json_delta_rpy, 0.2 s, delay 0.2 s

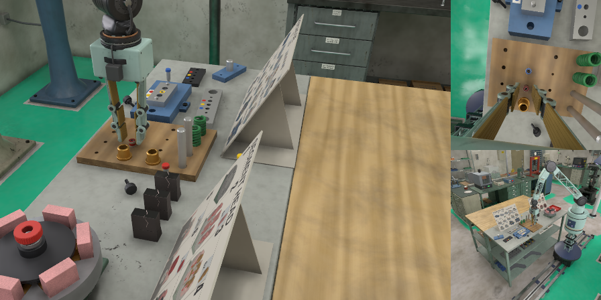R 531 -407 912, 0 0 -100, 1 -100 0, 36. Base. Camera -358 -855 1515, 81 18 -56, 23 -97 2

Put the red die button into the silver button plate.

{"arm": {"position": {"x": 0.2, "y": -0.2, "z": -0.4}}}
